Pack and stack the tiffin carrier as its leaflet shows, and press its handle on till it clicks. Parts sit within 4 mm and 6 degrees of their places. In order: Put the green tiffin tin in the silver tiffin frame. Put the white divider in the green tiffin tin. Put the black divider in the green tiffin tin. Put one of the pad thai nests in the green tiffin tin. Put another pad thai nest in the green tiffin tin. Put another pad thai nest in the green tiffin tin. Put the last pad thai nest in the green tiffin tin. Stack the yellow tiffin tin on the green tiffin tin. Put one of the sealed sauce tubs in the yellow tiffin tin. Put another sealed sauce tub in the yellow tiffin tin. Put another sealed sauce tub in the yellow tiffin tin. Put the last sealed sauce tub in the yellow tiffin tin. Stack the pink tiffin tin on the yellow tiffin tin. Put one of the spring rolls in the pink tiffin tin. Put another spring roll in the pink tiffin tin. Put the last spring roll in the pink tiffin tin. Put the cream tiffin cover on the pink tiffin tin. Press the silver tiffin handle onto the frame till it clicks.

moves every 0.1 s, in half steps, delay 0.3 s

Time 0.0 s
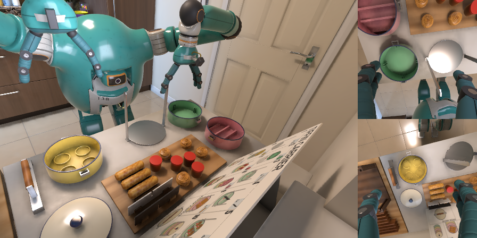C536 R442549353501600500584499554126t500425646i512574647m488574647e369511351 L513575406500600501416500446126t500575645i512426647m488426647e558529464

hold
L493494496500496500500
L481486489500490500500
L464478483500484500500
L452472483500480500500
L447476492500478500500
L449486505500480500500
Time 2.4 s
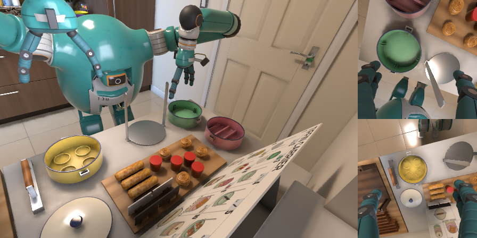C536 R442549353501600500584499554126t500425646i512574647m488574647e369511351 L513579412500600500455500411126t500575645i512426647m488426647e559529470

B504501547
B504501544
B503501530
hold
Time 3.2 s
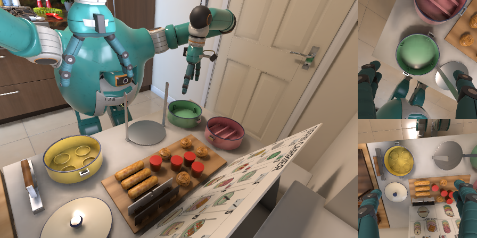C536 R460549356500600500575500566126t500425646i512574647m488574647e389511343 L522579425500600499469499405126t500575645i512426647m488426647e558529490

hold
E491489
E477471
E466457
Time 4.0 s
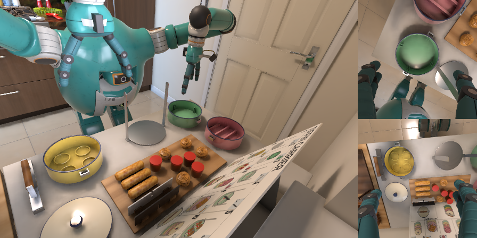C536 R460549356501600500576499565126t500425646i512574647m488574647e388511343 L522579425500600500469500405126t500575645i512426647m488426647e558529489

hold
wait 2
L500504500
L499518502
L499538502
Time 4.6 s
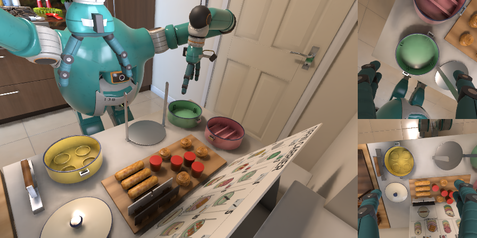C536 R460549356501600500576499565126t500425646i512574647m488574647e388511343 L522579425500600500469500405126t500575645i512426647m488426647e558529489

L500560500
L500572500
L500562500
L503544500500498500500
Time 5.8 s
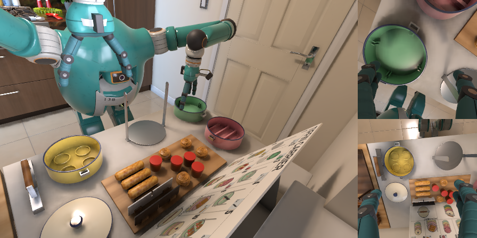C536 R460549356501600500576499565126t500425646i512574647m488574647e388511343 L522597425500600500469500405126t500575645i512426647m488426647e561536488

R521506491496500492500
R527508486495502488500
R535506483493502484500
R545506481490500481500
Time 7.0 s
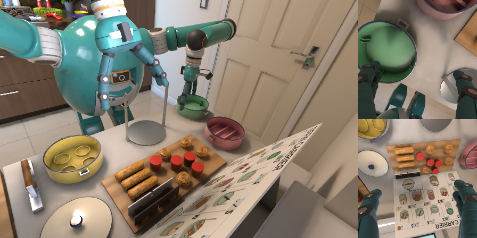C536 R484551345533593485573485567126t500425646i512574647m488574647e393514341 L522597425500600500469500405126t500575645i512426647m488426647e561536488

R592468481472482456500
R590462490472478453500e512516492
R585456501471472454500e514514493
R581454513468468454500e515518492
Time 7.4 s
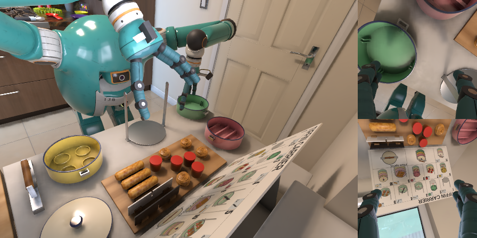C536 R505546338563573474559477577126t500425646i512574647m488574647e396517340 L522596425500600500469500405126t500575645i512426647m488426647e561536488

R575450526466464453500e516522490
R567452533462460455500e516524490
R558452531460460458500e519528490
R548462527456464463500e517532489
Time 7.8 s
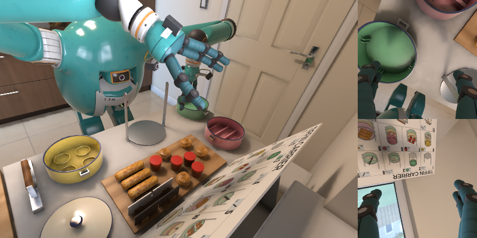C536 R524535339588543477534480592126t500425646i512574647m488574647e400520338 L522596425500600500469500405126t500575645i512426647m488426647e561535488

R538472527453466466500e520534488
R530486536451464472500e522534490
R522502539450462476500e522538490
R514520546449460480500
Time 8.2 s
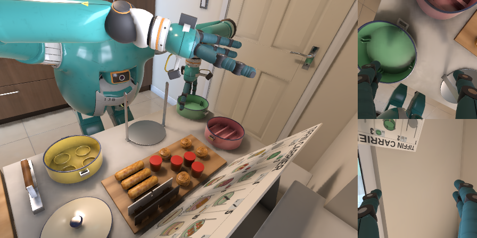C536 R536525346599511495504504600126t500425646i512574647m488574647e404525336 L522596425500600500469500405126t500575645i512426647m488426647e561536488

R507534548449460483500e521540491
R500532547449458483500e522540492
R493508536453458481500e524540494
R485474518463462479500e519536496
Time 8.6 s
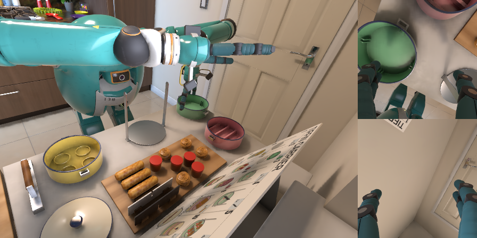C536 R540526356597497523481542589126t500425646i512574647m488574647e408532335 L522597425500600500469500405126t500575645i512426647m488426647e561535488

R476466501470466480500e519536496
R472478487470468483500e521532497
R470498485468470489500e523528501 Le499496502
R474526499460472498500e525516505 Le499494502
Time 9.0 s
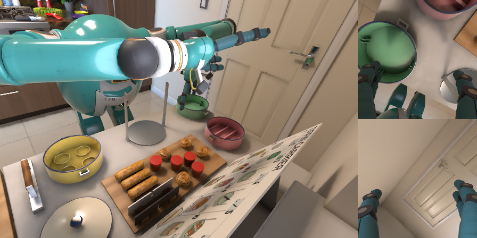C536 R538527363588496548467567566126t500425646i512574647m488574647e412540333 L522596425500600500469500405126t500575645i512426647m488426647e561535488

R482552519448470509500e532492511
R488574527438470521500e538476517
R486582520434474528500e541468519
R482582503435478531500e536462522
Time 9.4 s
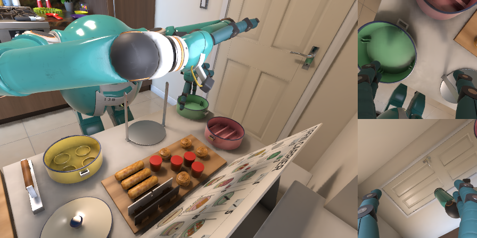C536 R531528362573507568460585534126t500425646i512574647m488574647e417545333 L522596425500600500469500405126t500575645i512426647m488426647e560535488

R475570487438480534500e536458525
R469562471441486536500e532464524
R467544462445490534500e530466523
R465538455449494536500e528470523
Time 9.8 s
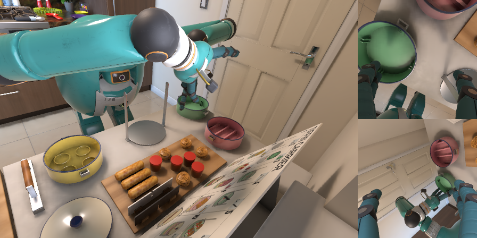C536 R527547364554553566441580484126t500425646i512574647m488574647e424539337 L522597425500600500469500405126t500575645i512426647m488426647e560535488

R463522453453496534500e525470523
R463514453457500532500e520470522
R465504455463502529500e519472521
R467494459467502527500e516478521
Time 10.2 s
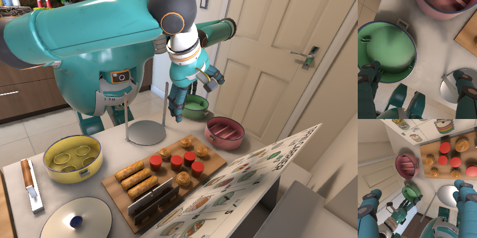C536 R519557355532586541427550453126t500425646i512574647m488574647e430532342 L522596425500600500469500405126t500575645i512426647m488426647e560535488

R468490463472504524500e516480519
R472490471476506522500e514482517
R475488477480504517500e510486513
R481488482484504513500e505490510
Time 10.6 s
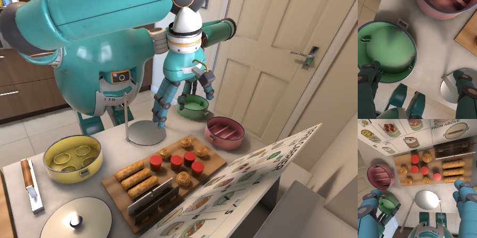C536 R511558345513598516419520445126t500425646i512574647m488574647e434527347 L522596425500600500469500405126t500575645i512426647m488426647e560535488

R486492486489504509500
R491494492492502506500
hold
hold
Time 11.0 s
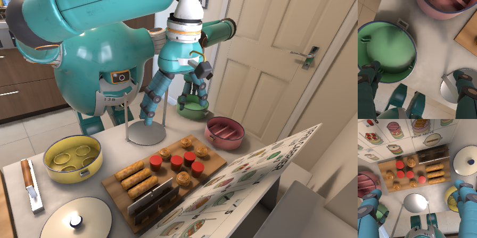C536 R506555339502600502415503447126t500425646i512574647m488574647e436524349 L522596425500600500469500405126t500575645i512426647m488426647e560535488

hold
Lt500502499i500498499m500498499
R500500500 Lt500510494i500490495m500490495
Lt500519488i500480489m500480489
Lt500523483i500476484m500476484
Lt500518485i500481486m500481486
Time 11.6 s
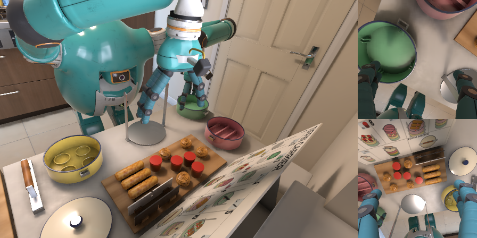C536 R506555339500600500415500447126t500425646i512574647m488574647e436523350 L522597425500600500469500405126t500575645i512426646m488426646e560535488

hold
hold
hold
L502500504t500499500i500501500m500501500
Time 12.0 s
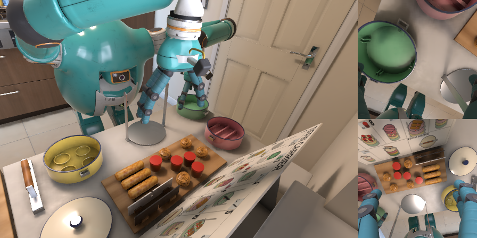C536 R506555339500600500415500447126t500425646i512574647m488574647e436523350 L522597425500600500469500405126t500596632i512405635m488405635e560535488

L509500518t500495504i500506503m500506503
L519502537i500506503m500506503
L532502558500498500500t500495505i500504502m500504502
L539500569t500496504
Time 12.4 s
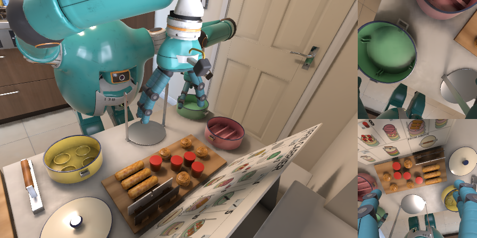C536 R506555338500600500415500447126t500425646i512574647m488574647e436523350 L522597425500600500469500405126t500602626i512401630m488401630e560535489

R500500500 L535498561t500497502i500503502m500503502
L524498543t500498502i500499500m500499500
L513500522i500499500m500499500
hold
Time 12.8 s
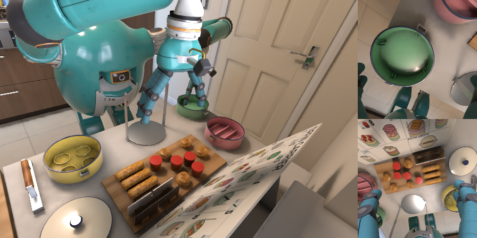C536 R506555338500600500415500447126t500425646i512574647m488574647e436523350 L527597434500600500470500405126t500597630i512407634m488407634e559535504

L500500500
hold
L500504500t500497503i500503502m500503502
L500520500i500501501m500501501
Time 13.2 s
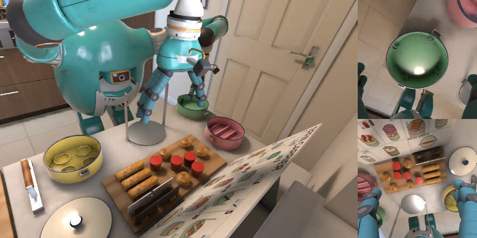C536 R506555338500600500415500447126t500425646i512574647m488574647e436523350 L531597442500600500470500405126t500594633i512407634m488407634e556535512

L499538502t500488507i500508505m500508505
L499550502t500496502i500500499m500500499
L500552500t500502499i500501500m500501500
L500544500500498500500t500505497
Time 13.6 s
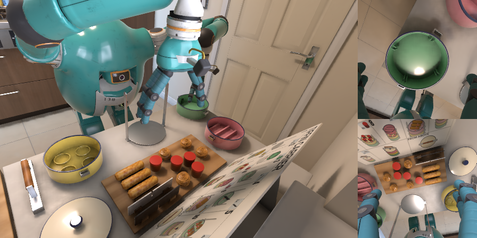C536 R505555338500600500415500447126t500425646i512574647m488574647e436523350 L531598442500600500470500405126t500592635i512408635m488408635e556536512

L500532500
L500516500
hold
hold
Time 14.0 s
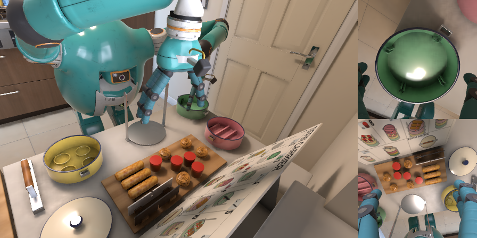C536 R506555338500600500415500447126t500425646i512574647m488574647e436523350 L531608442500600500471500404126t500590636i512410636m488410636e558539511

R500508497500508500500t500504500i500496500m500496500 Lt500496503i500504503m500504503
R498516496499516502500t500512500i500488500m500488500 Lt500488508i500511508m500511508
R496528492500524503500t500512500e491500495 Lt500488508i500511508m500511508
R496536489502532501500t500510499i500489499m500489499 Lt500493504
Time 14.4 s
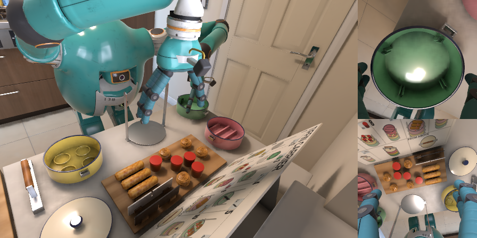C536 R506555338500600500415500447126t500425646i512574647m488574647e436523350 L531611442500600500471500404126t500591635i512410636m488410636e558539510

R496538486499536502500t500507500i500489500m500489500 Lt500493502i500505501m500505501
R496542486499538502500t500506500i500489500m500489500 Lt500479507i500515505m500515505
R496540486499538502500t500505500i500488500m500488500 Lt500464509i500526507m500526507
R495540488500538503500t500506500i500489500m500489500 Lt500464510i500526508m500526508
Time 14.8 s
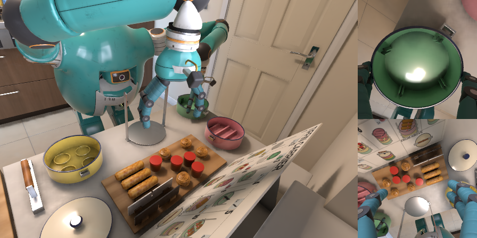C536 R505560337499600500407499462106t500438646i512561647m488561647e435524349 L531610442500600500471500404126t500583641i512417642m488417642e558539510

R498542487502538501500t500507500i500488500m500488500 Lt500463509i500527508m500527508
R498542487500538500500t500508500i500488500m500488500 Lt500464509
R496542486499538502500t500509500i500488500m500488500 Li500527508
R495540488500538503500t500509500i500488500m500488500
